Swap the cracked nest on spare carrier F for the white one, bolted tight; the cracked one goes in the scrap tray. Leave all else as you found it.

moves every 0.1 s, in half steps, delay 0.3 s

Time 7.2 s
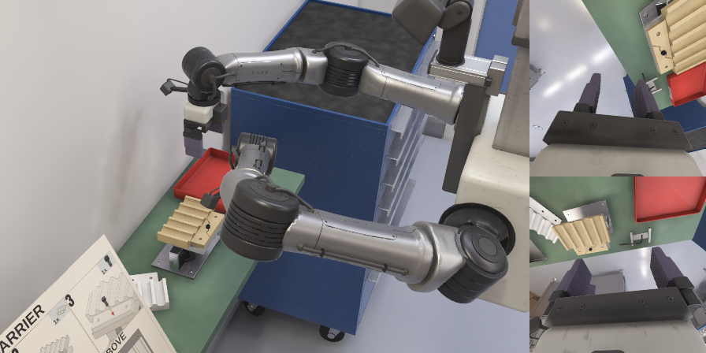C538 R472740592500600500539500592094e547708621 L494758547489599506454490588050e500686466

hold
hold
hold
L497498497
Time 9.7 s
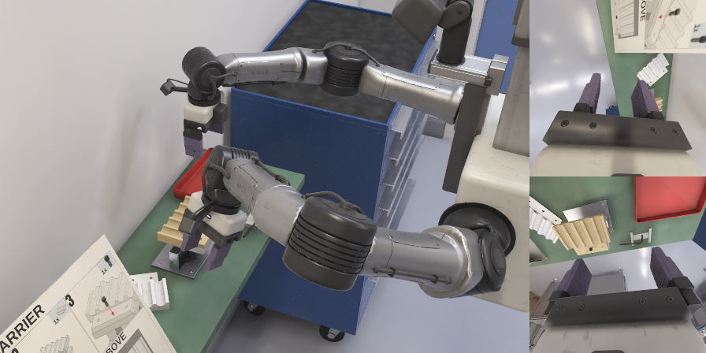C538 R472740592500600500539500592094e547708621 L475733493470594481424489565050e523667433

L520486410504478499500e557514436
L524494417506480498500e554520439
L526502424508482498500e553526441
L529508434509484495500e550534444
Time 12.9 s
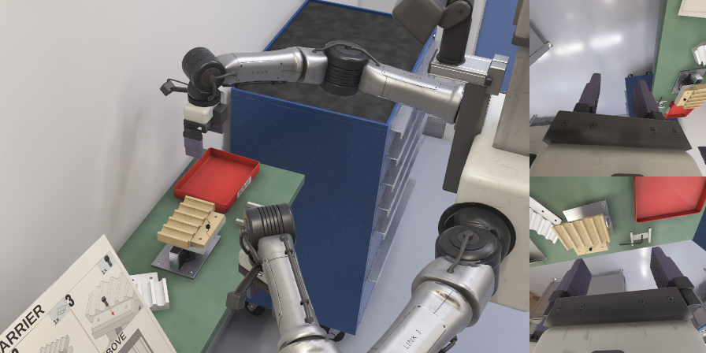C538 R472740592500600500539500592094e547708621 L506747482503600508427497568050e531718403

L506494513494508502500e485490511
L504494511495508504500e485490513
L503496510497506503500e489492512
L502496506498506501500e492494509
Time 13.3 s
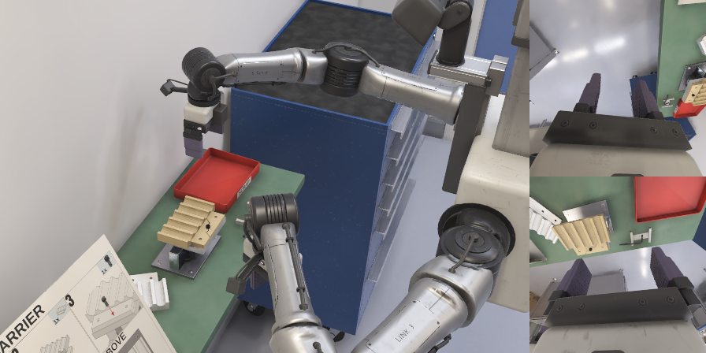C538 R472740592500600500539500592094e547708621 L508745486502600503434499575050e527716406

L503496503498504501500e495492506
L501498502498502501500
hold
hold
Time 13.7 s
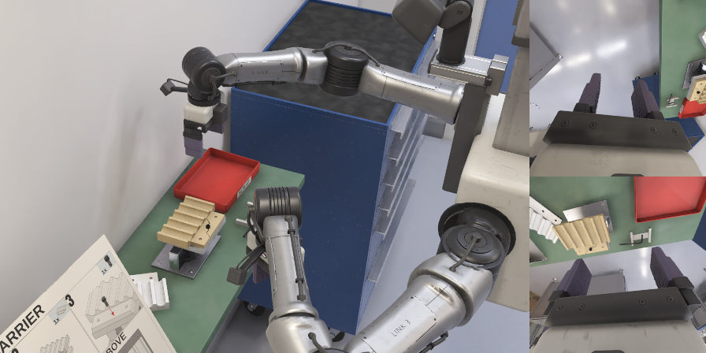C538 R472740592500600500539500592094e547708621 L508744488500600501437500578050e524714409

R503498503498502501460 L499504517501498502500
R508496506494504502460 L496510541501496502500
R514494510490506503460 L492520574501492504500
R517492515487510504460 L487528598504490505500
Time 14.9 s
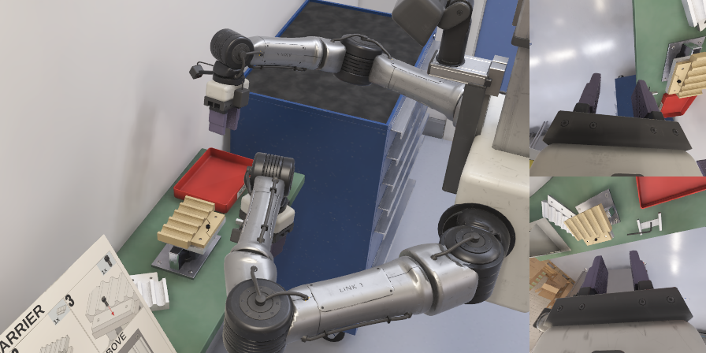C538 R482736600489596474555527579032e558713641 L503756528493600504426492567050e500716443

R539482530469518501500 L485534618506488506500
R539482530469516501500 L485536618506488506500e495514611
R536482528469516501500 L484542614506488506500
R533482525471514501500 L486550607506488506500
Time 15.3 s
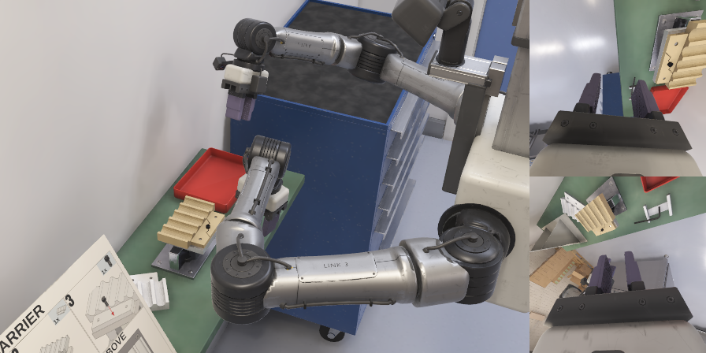C538 R490732606481588456563545563024e569719654 L501763553489599506421487560050e494720466

R528486523475512500500 L487566597506488505500
R524488517479508500500 L489570585506488505500
R516494512485506500500 L491560564504490505500
R510496505491504499500 L492542542504494505500
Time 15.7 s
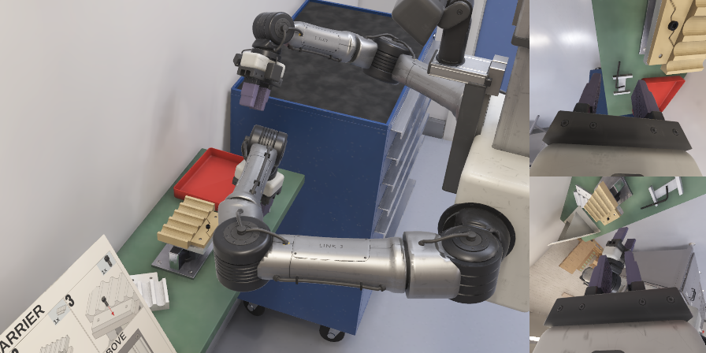C538 R497728611475577441568557545024e579724662 L498772576484598509416482552050e494725488

R503498503496502499500 L493520519
hold
L498500501
hold
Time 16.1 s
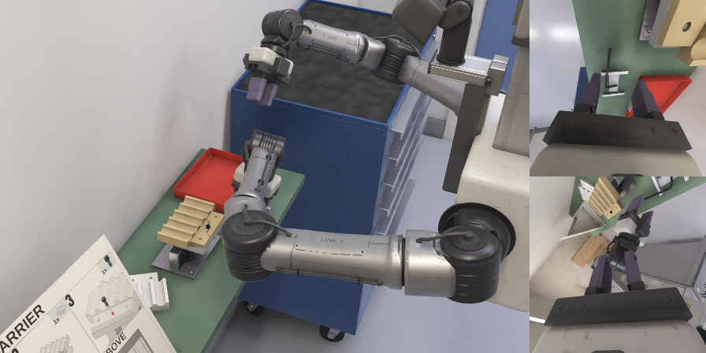C538 R501727614472571435570561537024e585727665 L496783588481598510414479546050e498732502

L500502500500498500467
L502510493
L502522487500500500500
L503538478e498514480
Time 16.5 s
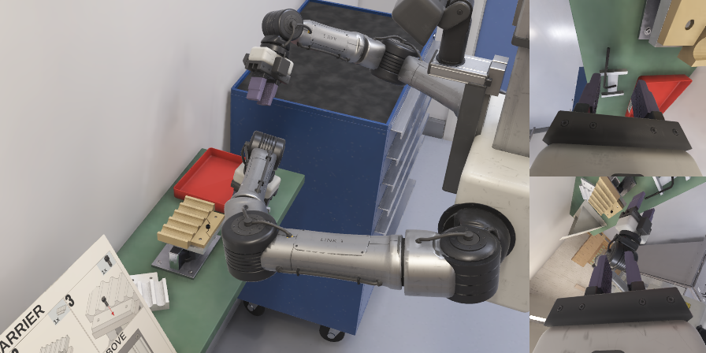C538 R500726614472571435570561537024e585727666 L496783588481598510414478546050e498733502

L505548475e498520475
L502548480e501522483
L499542490e503522489
L496534499500502500500e504516499
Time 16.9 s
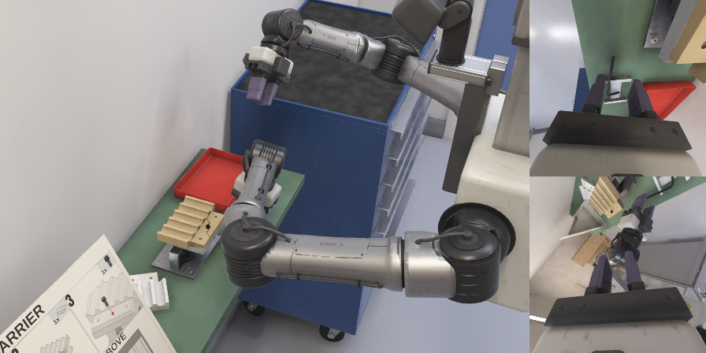C538 R500726614472571435570561537024e585727666 L497789585481598510414478546033e498735500

L494532502
L495522504
L496514501
L498506501
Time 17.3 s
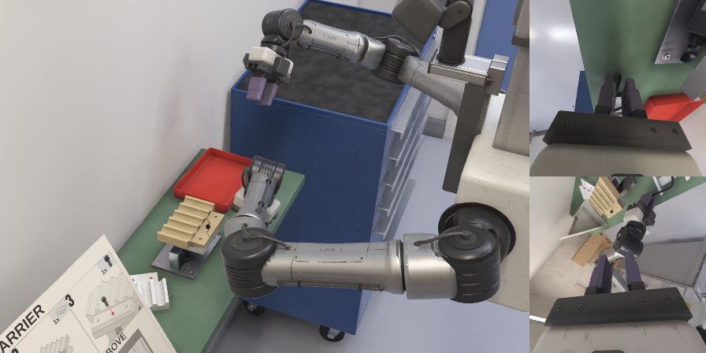C538 R500726614472571435570561537024e585727666 L496797583481598510414478547017e498739498

hold
hold
L500500500500500500483
hold
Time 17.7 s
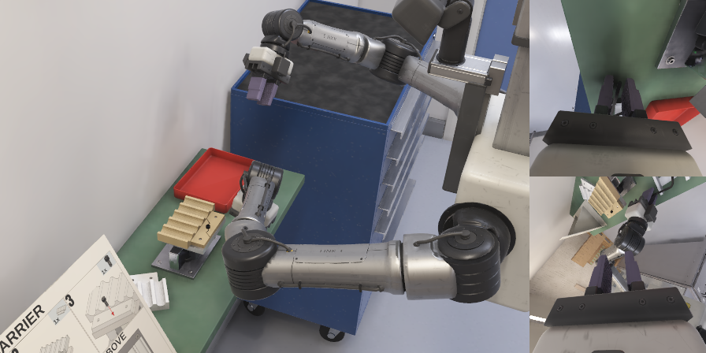C538 R500726614472571435570561537024e585727666 L496800584481598510414478547017e499741498

L500500500
hold
hold
hold
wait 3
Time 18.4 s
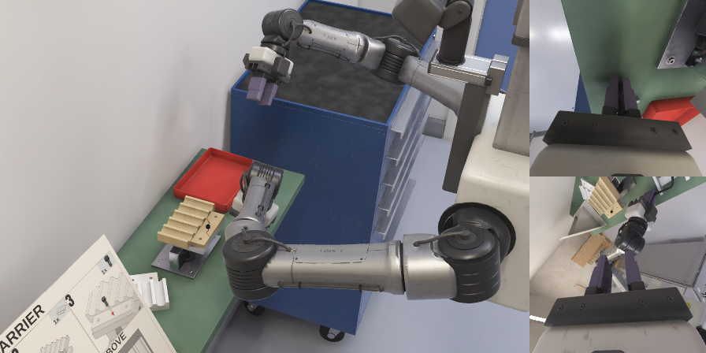C538 R500726614472571435570561537024e585727666 L496800584481598510414478547005e499741498

hold
L500490500
L500478500501500497500
R499502498 L499456503508500493500
R498506494 L497436503517498486500
R496512487 L493418504531498478500e486480450
R492518482 L491408505540500468500
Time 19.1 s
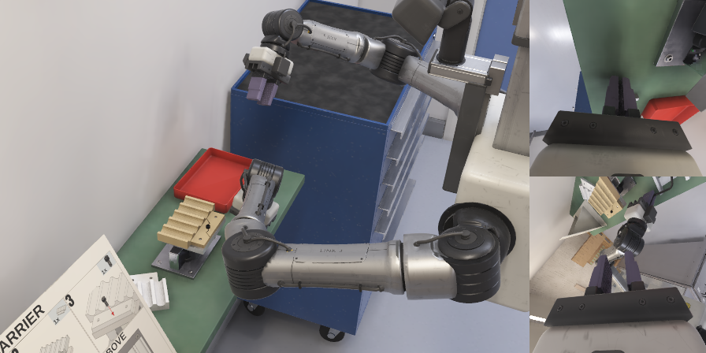C538 R500726614472571435570561537024e585727666 L496798584481598511414479547004e499740498

R488524476 L489402506545500463500
R490530474 L490400507548500460500
R489532472 L492402507546500460500
R489532472 L491408505542500461500
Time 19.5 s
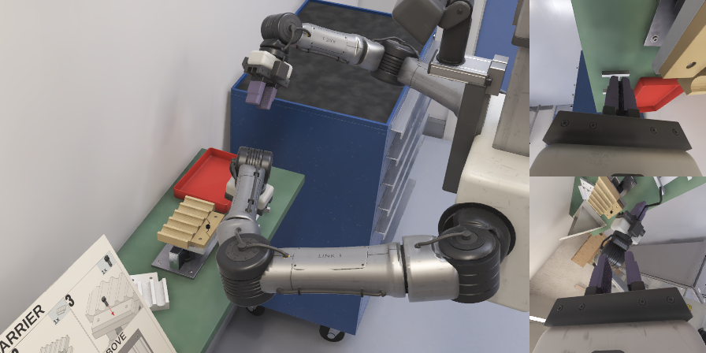C538 R500728612472571435570561537024e584728665 L495785585492596525412482543004e496737489

R490526476 L493428504533500471500e502510479
R492522482 L495452504523502480500e501506485
R494514487 L499478503512502490500
R495510491 L498492501
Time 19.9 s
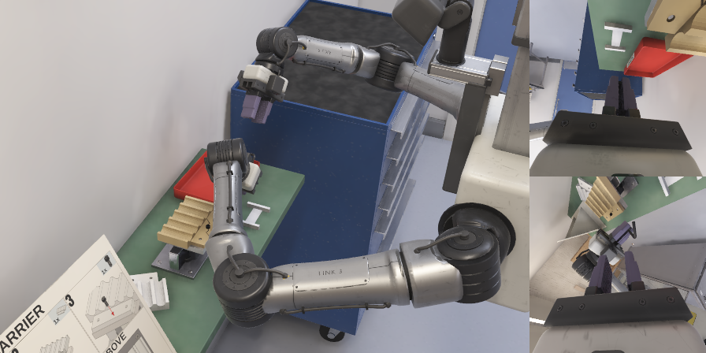C538 R497735606472571435570561537024e582731663 L493762586520580557408495539004e496739480

hold
hold
hold
R498508494
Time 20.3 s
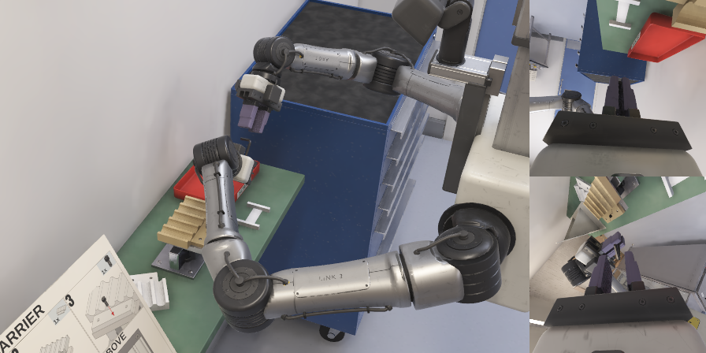C538 R496738603472571435570561537024e580733662 L492756586528571565408500539004e496740478

R493518485500498500500
R488530475
R484534469498498501500 L500500500
R485536467
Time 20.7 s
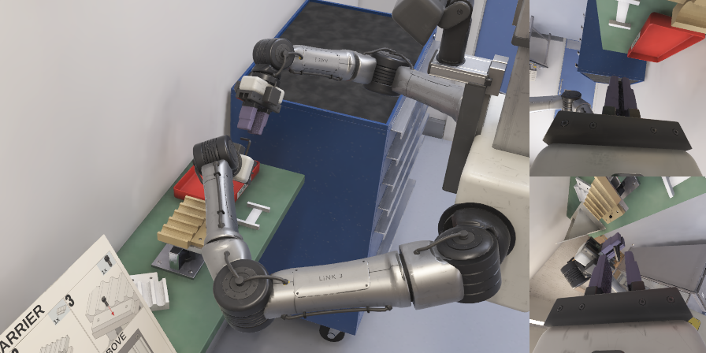C538 R495739602472571435570561537024e580733661 L492756586528571565408500539004e496740478

R488534468
R490526476
R493518483
hold
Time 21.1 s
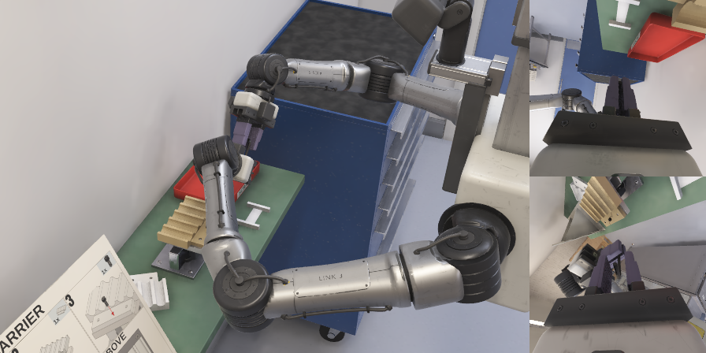C538 R492746595473570434569562537024e577737658 L492756586527571565408500539004e496740478

R499502498
hold
R500500500500500500476
hold
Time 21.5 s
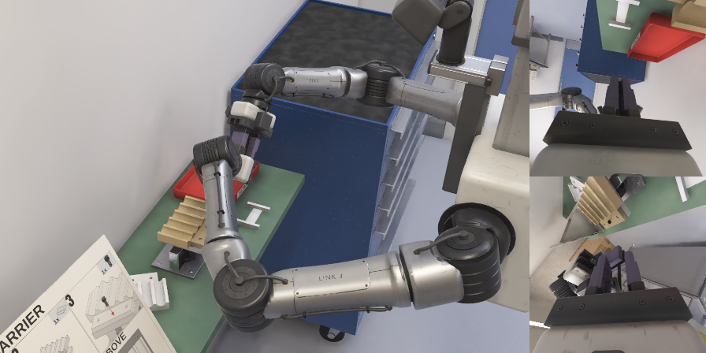C538 R491749593473570434569562537024e575739656 L492756586527571565408500539004e496740478

hold
hold
hold
hold
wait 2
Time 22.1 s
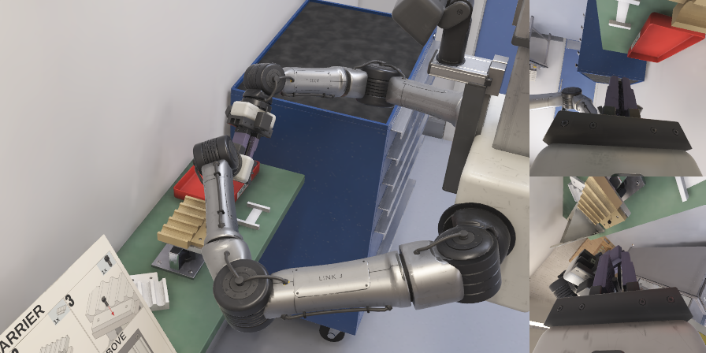C538 R491749593473570434569562537010e575739656 L492756586527571565408500539004e496740478

hold
hold
L500500500500500500520
hold
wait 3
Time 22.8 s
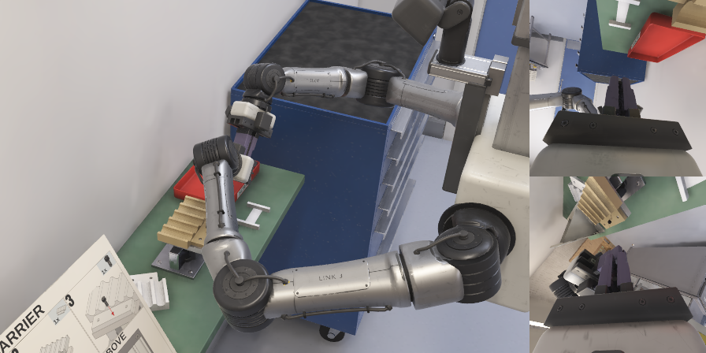C538 R491749593473570434569562537004e575739656 L492756586528571565408500539004e496740478

hold
R501498502 L499500496
R501496504 L496498489
R503490510 L490496474
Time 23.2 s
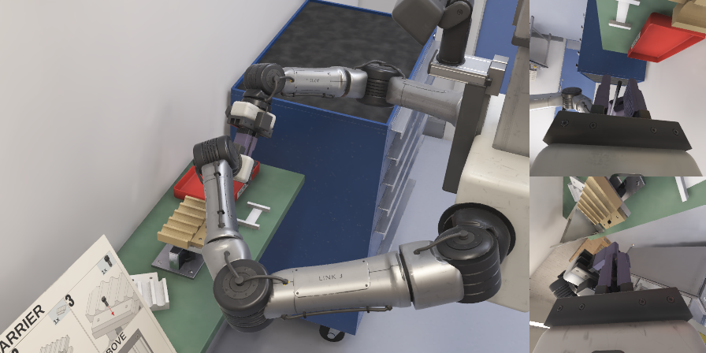C538 R491749593473570434569562537004e575739656 L492756586528571565408500539024e496740478

R506486513 L483494459499502503500
R503484510501506491500 L477492442497510509512
R499490498502518480500 L474492433496518520500
R491496484504534465500 L470492426495528529500
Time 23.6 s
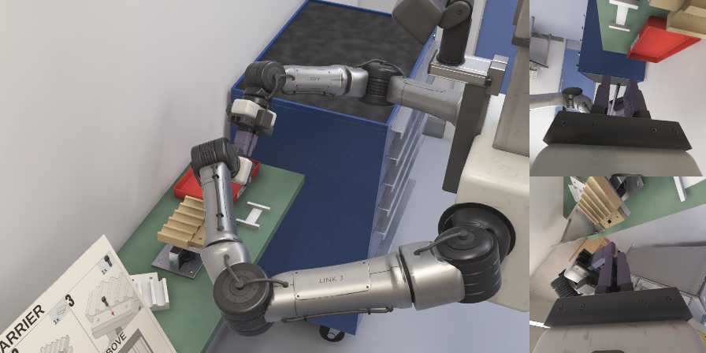C538 R492748594473570434569562537004e576738657 L491755583527571565408500539024e496740476

R486502469505552450500 L471494421490536535500
R480506458508566441500 L471496421487544538500
R479510454511574442500 L471498421486546540500
R479510452512578444500 L471496421485548538500
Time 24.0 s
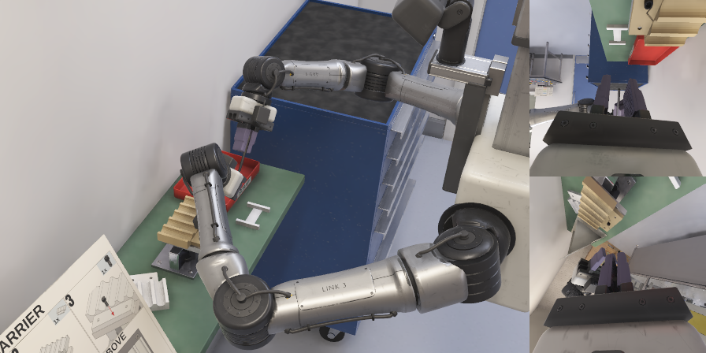C538 R491746594475574438581551529004e574734657 L486754571525576560414489550024e496738467

R479510454513582448500 L473496421484550536500e503468463
R479508454516584453500 L471496421483552533500e504468465
R479506454518586457500 L471496421482552531500
R479506454520588462500 L471496421482554529500
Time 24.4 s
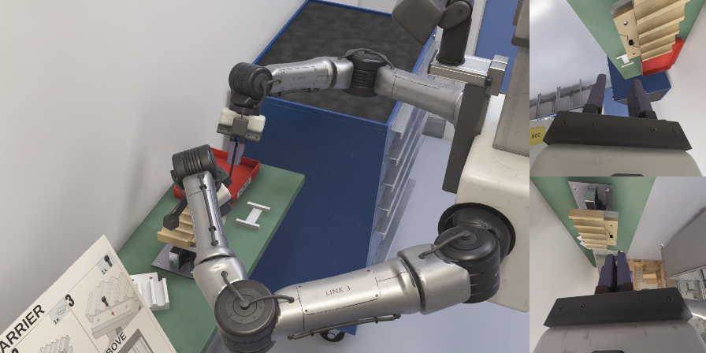C538 R487748583483589457597508477004e564725648 L480753552519588543444474578036e497732458

R479508454521590466500 L473496421479554526500
R479508454523590472500 L471494421478556524500
R480508456524588476500 L471494421478556522500
R483514461522576483500 L472494425478554517500
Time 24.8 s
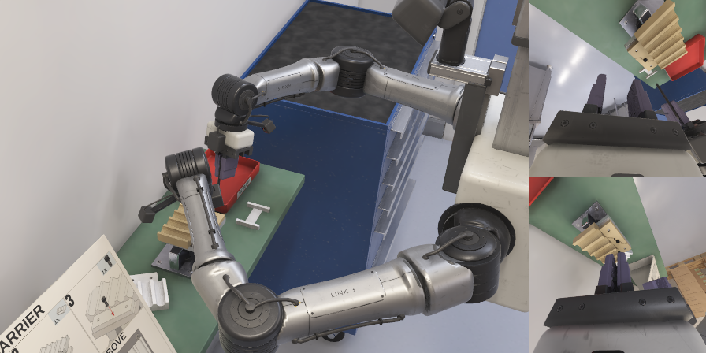C538 R483750574490597478565489425004e553717635 L474752536511596526483476596036e498727451

R489524472518554490500 L474496433479546513500
R493530485511532494500 L481498447484536509500
R496528495 L489498466490526507500
R500520500500504500500 L494498481493516504500
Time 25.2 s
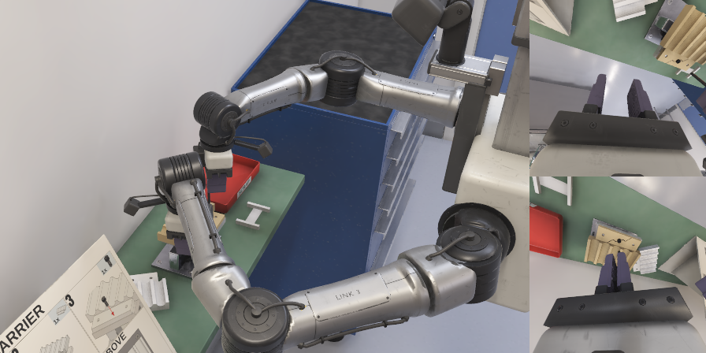C538 R479752566498600495518495402004e545712617 L468751522505599510519490598036e500723445

hold
hold
hold
R499508496500524500500
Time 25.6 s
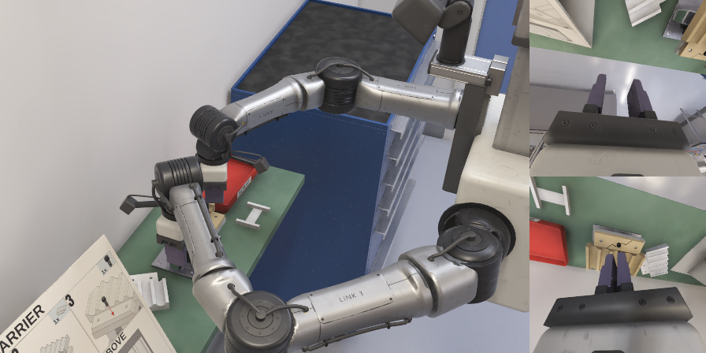C538 R478758564500600500503500400004e544714613 L465751513500600500539500592036e501722442

R500514494501546502500
R499518492501556502500
R498518494501554502500
R499518496500536500500
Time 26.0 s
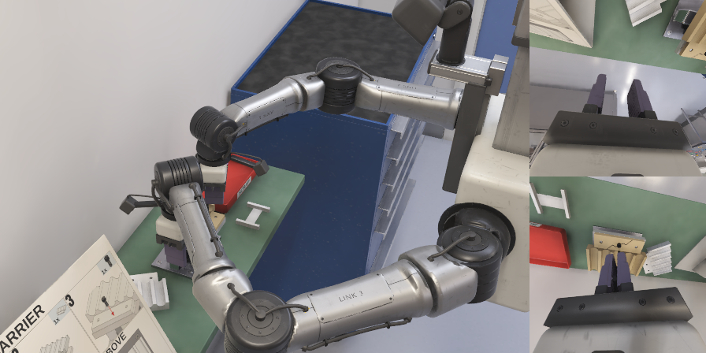C538 R478759564500600500492500400004e544714613 L465751514500600500539500592036e501722442

R499514498
R500512500
R501510502500492500500
R502506506500456500500
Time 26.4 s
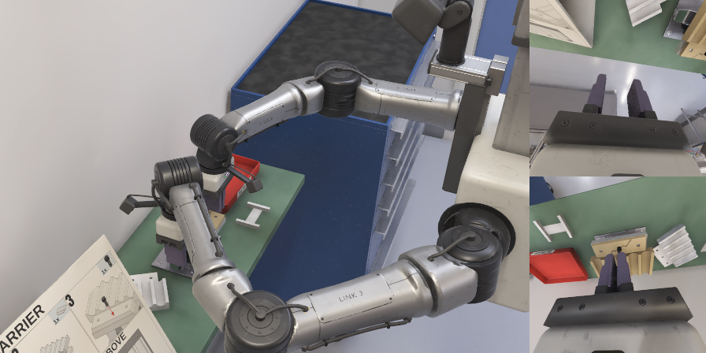C538 R478762563499600500462500407004e543716612 L465751514500600500539500592036e501722442

R501502510500418500500
R500500515500396500500
R498500513500390500500
R494500514500390500500
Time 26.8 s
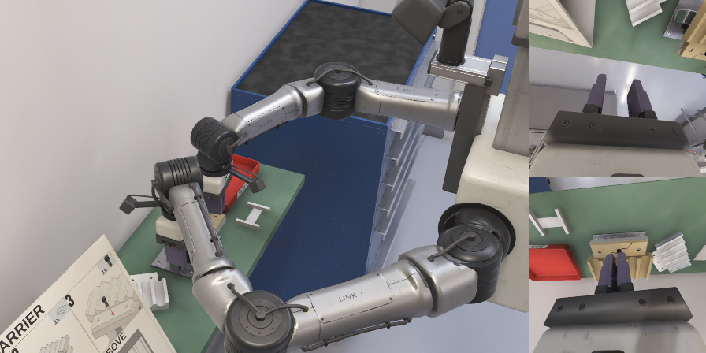C538 R478764563499600500481500402004e543717613 L465751514500600500539500592036e501722442

R493500513503390501500
R490500509501392502500
R488500508500392500500
R487500506500390500500
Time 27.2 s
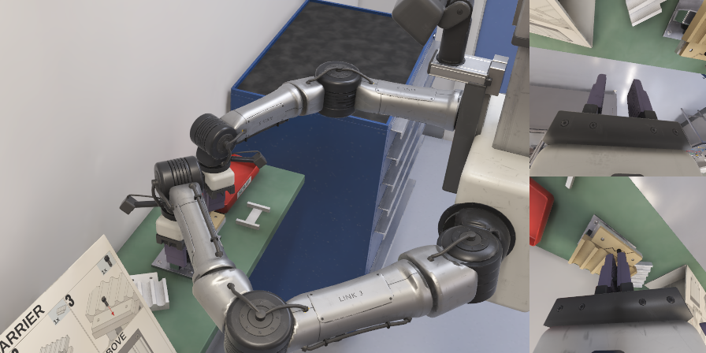C538 R478764566500600499555499416004e544717614 L465751514500600500539500592036e501722442

R489498504500398500500
R492490502500440500500
R498482501500486500500
R502484499500510500500
